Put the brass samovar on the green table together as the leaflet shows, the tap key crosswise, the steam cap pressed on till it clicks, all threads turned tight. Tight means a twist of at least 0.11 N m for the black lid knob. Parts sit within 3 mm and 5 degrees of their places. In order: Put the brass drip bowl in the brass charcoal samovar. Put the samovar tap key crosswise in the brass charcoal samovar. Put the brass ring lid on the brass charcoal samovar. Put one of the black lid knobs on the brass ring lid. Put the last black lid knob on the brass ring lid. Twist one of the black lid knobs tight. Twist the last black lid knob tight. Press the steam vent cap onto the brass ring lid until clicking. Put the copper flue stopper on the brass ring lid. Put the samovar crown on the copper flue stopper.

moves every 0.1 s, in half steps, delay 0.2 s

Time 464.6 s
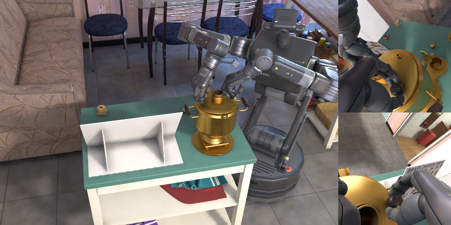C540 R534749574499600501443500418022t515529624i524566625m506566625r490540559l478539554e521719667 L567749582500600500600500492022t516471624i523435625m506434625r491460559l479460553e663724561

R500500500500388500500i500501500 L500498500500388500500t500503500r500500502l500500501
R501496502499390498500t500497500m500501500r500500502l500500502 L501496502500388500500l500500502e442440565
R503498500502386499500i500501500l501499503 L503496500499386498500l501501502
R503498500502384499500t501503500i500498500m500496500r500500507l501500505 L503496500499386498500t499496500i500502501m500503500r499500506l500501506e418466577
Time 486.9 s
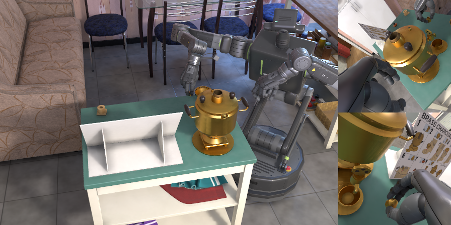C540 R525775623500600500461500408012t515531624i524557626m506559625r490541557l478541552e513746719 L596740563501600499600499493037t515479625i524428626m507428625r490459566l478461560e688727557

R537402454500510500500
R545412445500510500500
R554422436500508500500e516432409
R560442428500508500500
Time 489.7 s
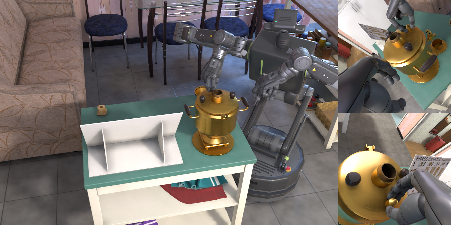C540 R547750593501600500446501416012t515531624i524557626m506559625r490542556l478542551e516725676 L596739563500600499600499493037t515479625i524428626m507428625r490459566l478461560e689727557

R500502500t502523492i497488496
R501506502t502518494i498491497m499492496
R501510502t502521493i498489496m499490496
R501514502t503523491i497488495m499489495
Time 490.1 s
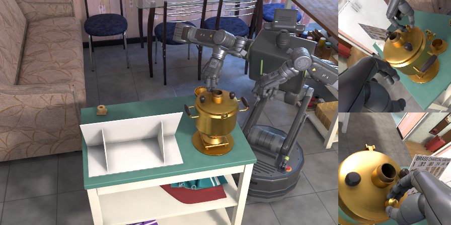C540 R547750593501600500446501416011t515531624i524557626m507559625r489543556l478542551e516725676 L596739563500600499600499493037t515479625i524428626m507428625r490459566l478461560e689727557

R501516502t503525491
R500516500
R500516500
hold
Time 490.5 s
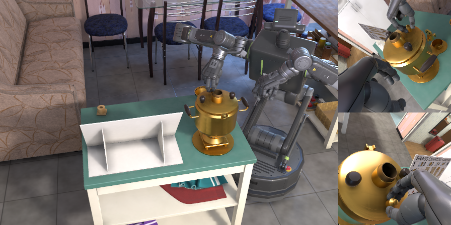C540 R547751593501600499446500416011t514531624i524556626m506559624r489543556l478542551e516726677 L597739563500600499600500493037t515479625i524428626m507428625r490459566l478461560e689727557

R501510502
R501506502
R501502502
R501498502
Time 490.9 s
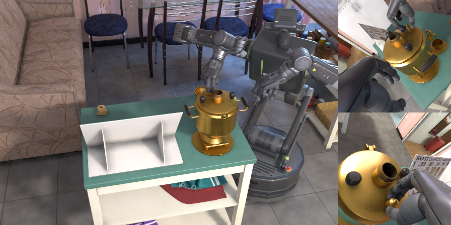C540 R547751593501600499446500416011t514531624i523556625m505558624r489543556l478542551e515726676 L597739563500600499600500493037t515479625i524428626m507428625r490459566l478461560e688727557

hold
R501498502
hold
hold
Rt502516495i499493497m500494497
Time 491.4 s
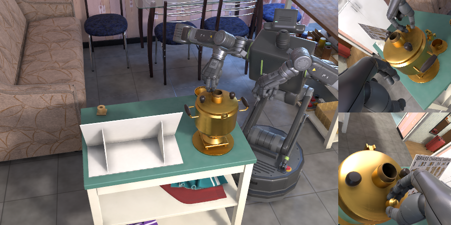C540 R547751593501600500446501416011t514531624i523556625m505558624r489543556l478542551e516726676 L596739563500600499600499493037t515479625i524428626m507428625r490459566l478461560e689727557

Rt500503500i500499500m500499500
Rt500499500i500501500m500501500
Rt500499500i499501500m500502500
Rt500499500i499502500m500502500
Rt500498500i500503500m500503500
Rt501494499i500511499m500507500r500499502l500499502
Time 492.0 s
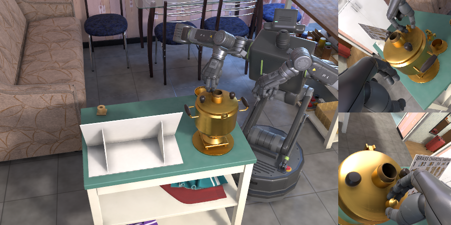C540 R547751593501600500446501416015t514528625i523557626m505560625r489543556l478542551e516726676 L596739563500600499600499493037t515479625i524428626m507428625r490459566l478461560e689727557

Rt501492499i500513499m500509500r501497504l500499503
Rt501496500i500509500r500498506l501497504
Rm501504501r500499504l501499505
R500488503 L492496499500498500500t500498500i500502500
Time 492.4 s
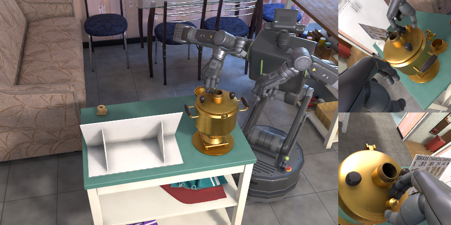C540 R547751593501600500446501416032t515522624i523569625m505568625r490541559l478540553e516726676 L596739563500600499600499493037t515479625i524428626m507428625r490459566l478461560e689727557

R498462501t500501500r500500502l500500503e507480502 L468492495500494500500t500493498i500504499m500503499r500500499l500500499
R487436500r500500502 L441488491500488500500t500498500i500501500m500501500r500501500l501500500
R463424496r500500502l500500502 L419484489500484500500t500501500
R440426492r500500502l501500501 L408482485498482501500m500500501r500500501
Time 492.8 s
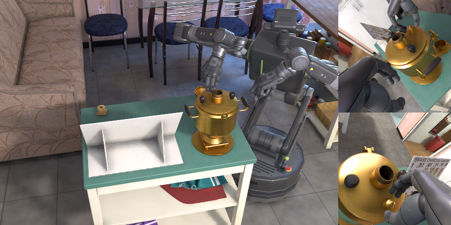C540 R546746593501600500446501416033t515522624i523571625m506571626r490540563l478539558e516724676 L592738562501600500600499496030t515475624i524430625m507429625r490459565l478461559e686726557

R424430489r500500502 L402482484500482503500e409474525
R422442489 L402482484500480503500e408470533
R431454492 L405480485498480501500
R447462495 L409478486498482501500
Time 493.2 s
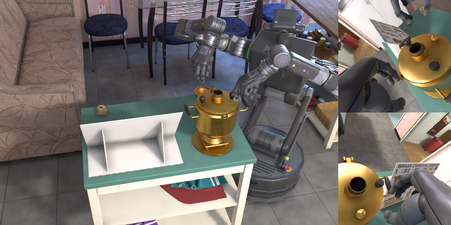C540 R535733592501600500446501416033t515523624i523571625m506571626r490540565l479539559e518720676 L575736559500600500600500507033t515477624i524429626m507429626r490460566l479461560e669721561

R476482499 L426484488498486501500
L444488489498490501500
R504498499 L474492493
L496496498
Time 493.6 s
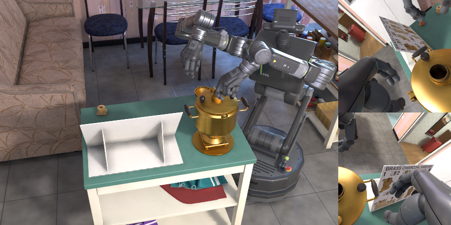C540 R524726590502600500446501416033t515523624i523571625m506571626r490540566l479539559e519719676 L554732556501600500598499521033t515477624i524429626m507429626r490460566l479461560e650717570

hold
hold
hold
hold
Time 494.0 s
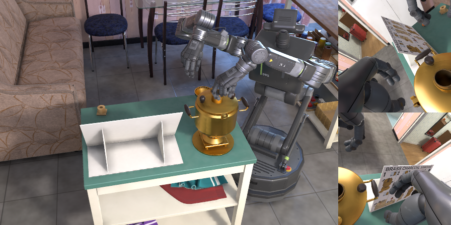C540 R524726590501600500446501416033t515523624i523571625m506571626r490540566l479539559e519718676 L552731555500600500598500522033t515477624i524429626m507429626r490460566l479461560e645716573

B497498504
B492493511
B485487521
B478480531
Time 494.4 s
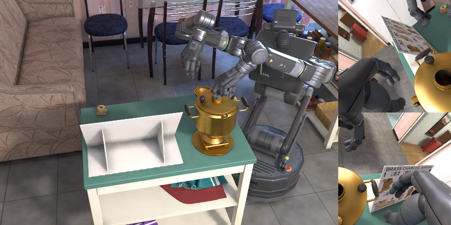C540 R524727589501600500447501415033t515523624i523571625m506571626r490540566l479539559e519719676 L553732555500600500597500522033t515477624i524429626m507429626r490460566l479461560e646716574

B471474540
B465469548
B461465555
B457460562
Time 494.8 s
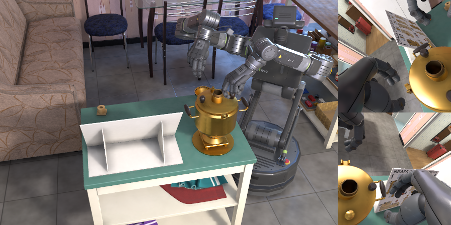C540 R532726591501600500455501410033t515523624i523571625m506571626r490540566l479539559e518718676 L564731560500600500595500532033t515477624i524429626m507429626r490460566l479461560e653716585

B454457567
B451454571
B449452573
B448451574
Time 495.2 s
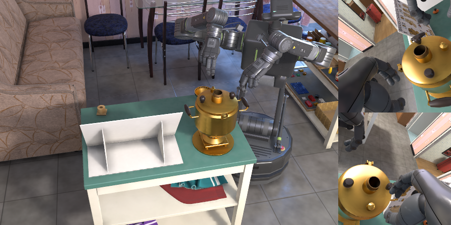C540 R546726596501600501473501404033t515523624i523571625m506571626r490540566l479539559e516719677 L583731571500600500587500549033t515477624i524429626m507429626r490460566l479461560e665716611

B448451575
B450452573
B452454571
B453456568
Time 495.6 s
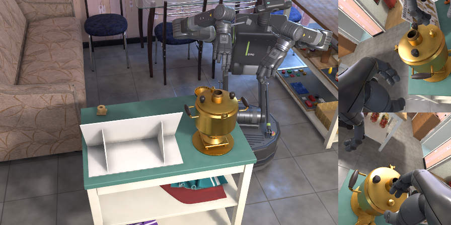C540 R560726605501600501495501400033t515523624i523571625m506571626r490540566l479539559e514719677 L602731589500600499574500567033t515477624i524429626m507429626r490460566l479461560e674716646

B456460562
B461465555
B466469548
L503500500 B473475539
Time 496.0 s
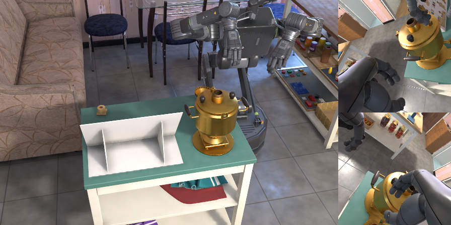C540 R571726615501600501514501401033t515523624i523571625m506571626r490540566l479539559e512719676 L615731607500600500560500580033t515477624i524429626m507429626r490460566l479461560e674717677

B479481530
B485487522
B492493511
B498496502
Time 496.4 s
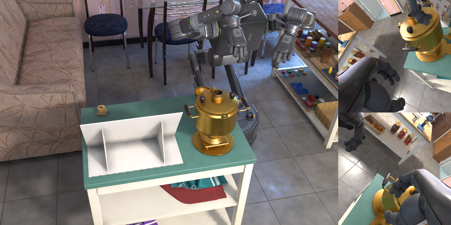C540 R576726620501600501524501403033t515523624i523571625m506571626r490540566l479539559e511719676 L621732617500600500552500586033t515477624i524429626m507429626r490460566l479461560e672717697

B501493494
B503485488
B505476482
B507467476
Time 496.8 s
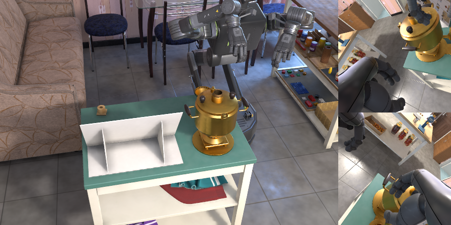C540 R575726621500600501525501403033t515523624i523571625m506571626r490540566l479539559e509719676 L620732618500600500551500586033t515477624i524429626m507429626r490460566l479461560e670717699

L494498502500498500500 B508460470
B508454466
B509447461
L498496504 B510442457
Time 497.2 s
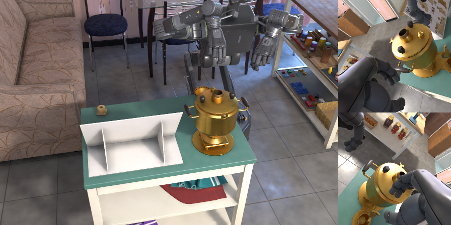C540 R549726617501600501517501402033t515523624i523571625m506571626r490540566l479539559e490719676 L593732610500600500557500582033t515477624i524429626m507429626r490460566l479461560e652716688

B511439454
B511436452
B511434451
B511432450
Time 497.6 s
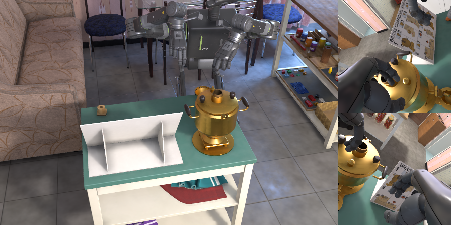C540 R505726613501600501505501400033t515523624i523571625m506571626r490540566l479539559e456719680 L548732601500600500567500575033t515477624i524429626m507429626r490460566l479461560e619716672

B511433450
B511434451
B511435452
B510440455
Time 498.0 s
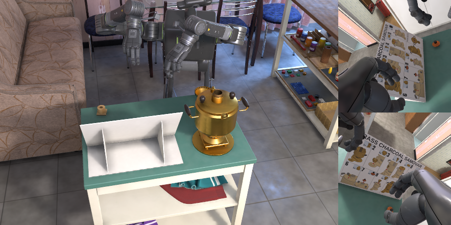C540 R455726617501600501490501401033t515523624i523571625m506571626r490540566l479539559e417719690 L496732599500600500577500564033t515477624i524429626m507429626r490460566l479461560e577716658

B510444458
B509450462
B508455467
B507462472
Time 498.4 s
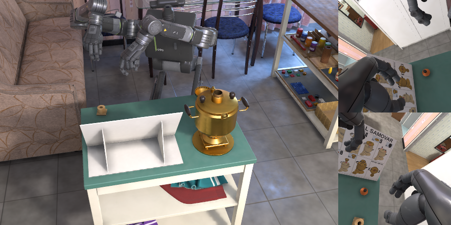C540 R416726625501600501478501402033t515523624i523571625m506571626r490540566l479539559e382718704 L454732602500600500584500554033t515477624i524429626m507429626r490460566l479461560e537716651

R504496502 B506469477
B505478483
B503487490
B501494496
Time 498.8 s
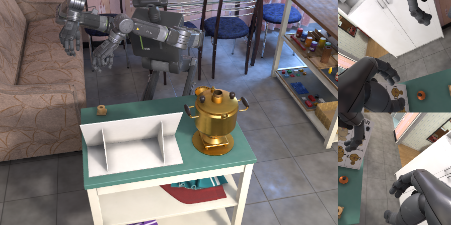C540 R388726634501600500470501405033t515523624i523571625m506571626r490540566l479539559e361718715 L424731607500600500588500547033t515477624i524429626m507429626r490460566l479461560e511716649

hold
hold
hold
hold
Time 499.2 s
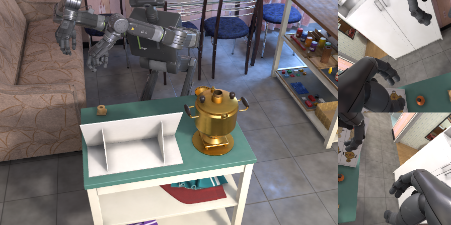C540 R383726636501600501468501405033t515523624i523571625m506571626r490540566l479539559e357718718 L419731609500600500589500545033t515477624i524429626m507429626r490460566l479461560e505716649

hold
hold
hold
L502528493
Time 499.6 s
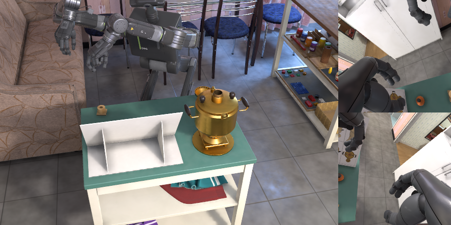C540 R382726636501600501468501405033t515523624i523571625m506571626r490540566l479539559e357719718 L418732609500600500589500545033t515477624i524429626m507429626r490460566l479461560e504716649

L500562484
L500592474
L500602472
L499608470e512554477
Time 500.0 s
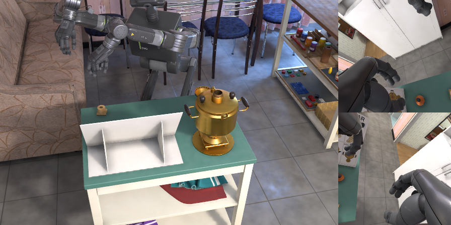C540 R382726636501600500468501405033t515523624i523571625m506571626r490540566l479539559e357718718 L418738607500600500589500545033t515477624i524429626m507429626r490460566l479461560e506720647

L500606472
L500608472
L499608473
L499610470
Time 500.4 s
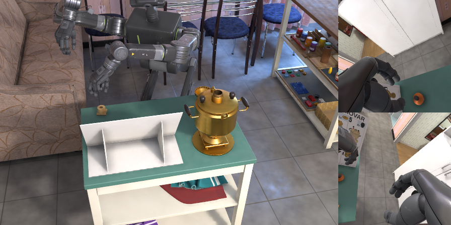C540 R382726636501600500468501405033t515523624i523571625m506571626r490540566l479539559e357718718 L417763600500600500589500545033t515477624i524429626m507429626r490460566l479461560e509731642

L499606473500498500500e489556493
L499594480e493548498
L500576487e494542499
L502544496
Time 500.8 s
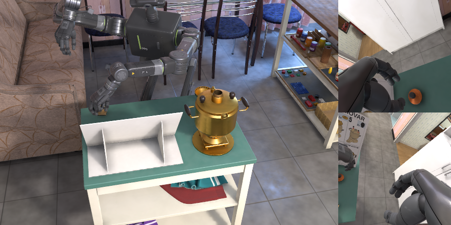C540 R382726636501600501468501405033t515523624i523571625m506571626r490540566l479539559e357719718 L417786594500600500589499546033t515477624i524429626m507429626r490460566l479461560e508744639

hold
hold
hold
hold
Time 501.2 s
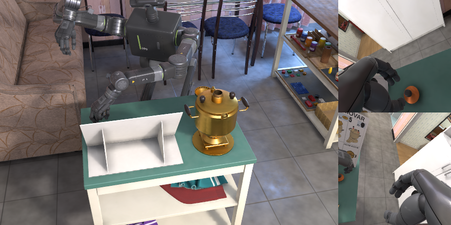C540 R382726636501600500468501405033t515523624i523571625m506571626r490540566l479539559e357719718 L416794593500600500589500546033t515477624i524429626m507429626r490460566l479461560e508749639

L503498500
L503508500
L501526502
L500544503
L500550503
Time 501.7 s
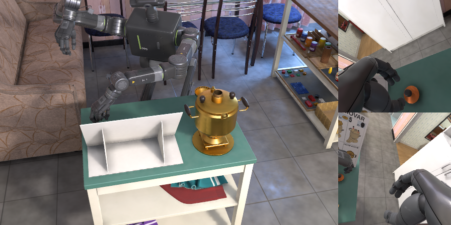C540 R382726636501600501468501405033t515523624i523571625m506571626r490540566l479539559e357719718 L416795592500600500589500546033t515477624i524429626m507429626r490460566l479461560e508750639

L501546502t500495500i500505500m500506500
L503536500
L503522500t500495500i500506500m500506500
Lt500496500i500506500m500506500
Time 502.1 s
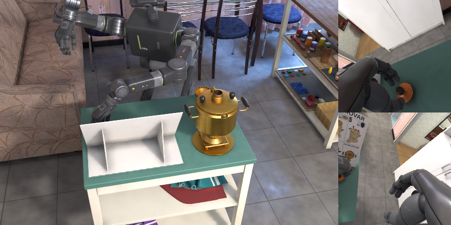C540 R382726636501600501468501405033t515523624i523571625m506571626r490540566l479539559e357719718 L416806592500600500589500546028t515475624i524432626m507432626r490460566l479461560e508755639

Lt500496500i500506500m500506500
L503498503t500496500i500506500m500506500
Lt500496500i500506500m500506500
Lt500498500i500506500
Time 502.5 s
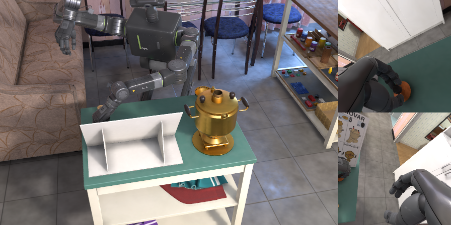C540 R382726636501600500468501405033t515523624i523571625m506571626r490540566l479539559e357719718 L416808592500600500589500546015t515470624i524439626m507440626r490460566l479461560e507757639

Lt500496499i499502499m500503499
Lt501489497i499504498m499504497r500500498l500500498
Lt502482494i498507497m499507496r500500497
Lt502482494i498508497m499508496l500500497
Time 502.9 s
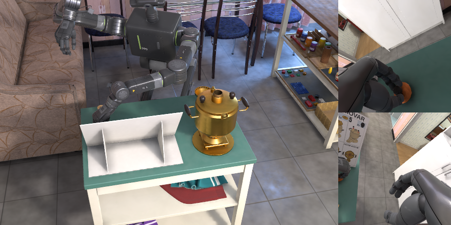C540 R382726636501600500468501405033t515523624i523571625m506571626r490540566l479539559e357719718 L416808592500600500589500546012t515469625i524442626m507443626r490460566l479461560e508757639

Lt502482494i498510496m500508496r500500497
Lr500500497l501500498
Ll501500498
L506482501i498509497r499500497l500500498
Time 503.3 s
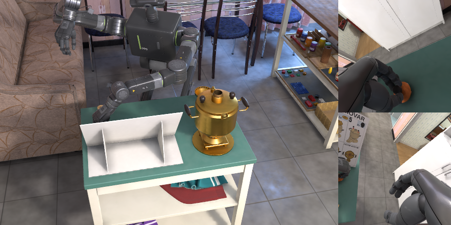C540 R382726636501600501468501405033t515523624i523571625m506571626r490540566l479539559e357719718 L416808592500600500589500546010t515467624i524442625m506443625r491460562l479461556e508757639

L510456500e504476499
L528434500498498501500r500499497l500500498e526462494
L557426497500494500500e554460490
L582428493500490500500t501483494r500499498l500499498e574464489
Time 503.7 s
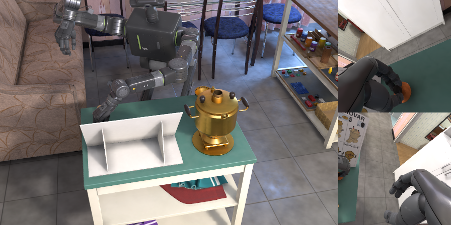C540 R382726636501600501468501405033t515523624i523571625m506571626r490540566l479539559e357719718 L417803592500600500589500546010t515467624i524442626m507443625r490460559l479460554e508755638

L591430491501490502500e580466494
L593434491501490502500
L596436491502490499500r500499499l500499499
L597438493502490499500
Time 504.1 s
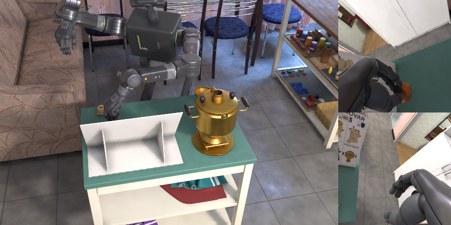C540 R383726636501600500468501405033t515523624i523571625m506571626r490540566l479539559e357719718 L433789590499600500586501552010t515467624i524442626m507443625r490459557l478460552e523747637

L595438493500490500500
R501498502 L596440491500488500500r499499499e568474514
L596440491502488499500e564474518
L596438491502490499500e560478520
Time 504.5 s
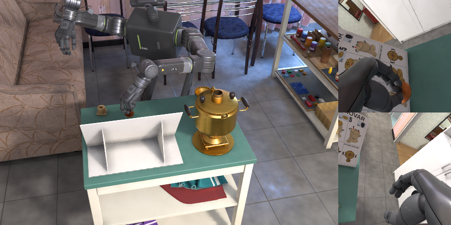C540 R383726636501600501468501405033t515523624i523571625m506571626r490540566l479539559e357718718 L453776588499600499581501558009t515467624i524442626m507443625r490458556l478459551e540742638

L596436491500490500500e555482520
L596438491500490500500e550482521
L596440491500490500500e546480522
L593440491502490499500
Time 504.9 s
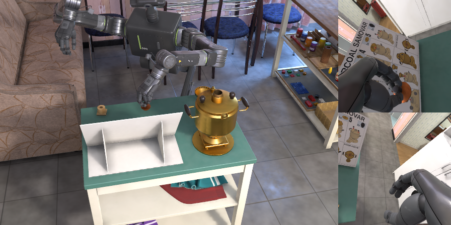C540 R383726636501600500468501405033t515523624i523571625m506571626r490540566l479539559e357719718 L473764586499600500576501565009t515467624i524442626m507443625r490458556l478459551e554737642

L596438491502488499500
L592438492500490500500
L595438493500490500500
L595438493500488500500
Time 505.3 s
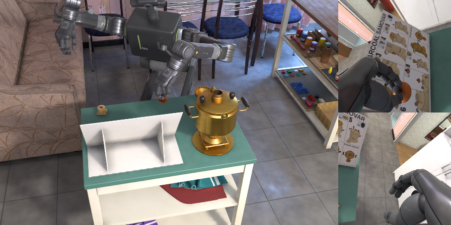C540 R383726636501600501468501405033t515523624i523571625m506571626r490540566l479539559e357719718 L493752584499600500571500570009t515467624i524442626m507443625r490458556l478459551e564733648

L595438493500488500500
L593440491499490498500e515474519
L596444491500490497500
L599448492502490499500
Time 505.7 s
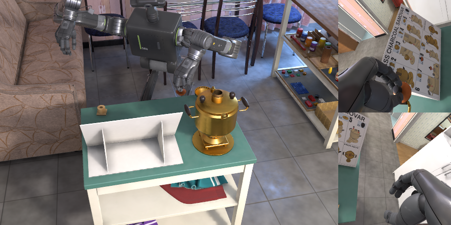C540 R383726636501600501468501405033t515523624i523571625m506571626r490540566l479539559e357719718 L513739582499600500565501576009t515467624i524442626m507443625r490458556l478459551e570731652

L602454492500490500500
L603468491499490498500
L606484491499488498500
L590506494500490500500
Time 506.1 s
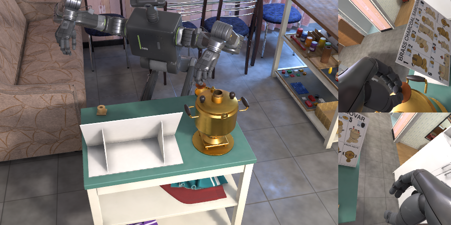C540 R383726636501600501468501405033t515523624i523571625m506571626r490540566l479539559e357719718 L534729579499600500560501580009t515467624i524442626m507443625r490458556l478459551e573727655

L562526496500494500500
L530530499500496497500
hold
L497500503
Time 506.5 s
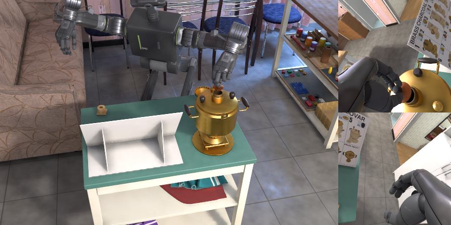C540 R383726636501600501468501405033t515523624i523571625m506571626r490540566l479539559e357719718 L550732578499600500555500584009t515467624i524442626m507443625r490458556l478459551e577728658

L495496504e500494503
hold
hold
hold
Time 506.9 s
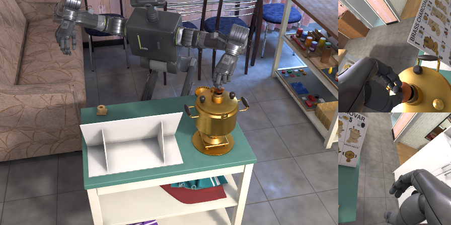C540 R383726636501600501468501405033t515523624i523571625m506571626r490540566l479539559e357719718 L551734577500600500554500584009t515467624i524442626m507443625r490458556l478459551e578729658

hold
hold
L495496504
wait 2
L498496504
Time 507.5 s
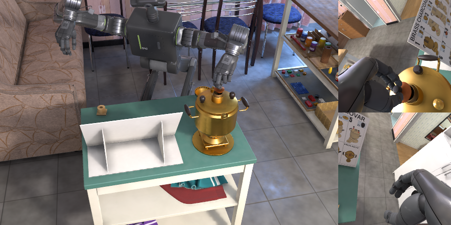C540 R383726636501600501468501405033t515523624i523571625m506571626r490540566l479539559e357719718 L551734577500600500554500584009t515467624i524442626m507443625r490458556l478459551e579729659

hold
L498496504498500501500
L498500504494500502500
L498506507491500505500
L498512507493500503500
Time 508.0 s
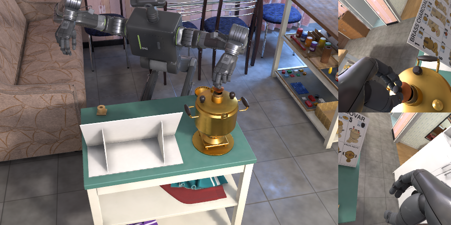C540 R383726636501600501468501405033t515523624i523571625m506571626r490540566l479539559e357719718 L550734578499600499554501584009t515467624i524442626m507443625r490458556l478459551e579729659

L498514504
L497516503i498510496m499507497r500499500
L497514503
hold
